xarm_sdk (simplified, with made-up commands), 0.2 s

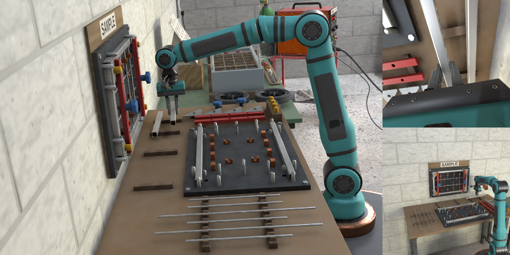R 721 -65 73, 0 0 -100, 99 15 0, 20. Camera 380 1728 663, 14 -93 -34, -99 -12 -8
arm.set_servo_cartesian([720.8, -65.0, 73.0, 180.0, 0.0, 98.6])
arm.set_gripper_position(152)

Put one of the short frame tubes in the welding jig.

arm.set_servo_cartesian([687.5, -54.2, 97.1, 180.0, 0.0, 110.0])
arm.set_gripper_position(2)
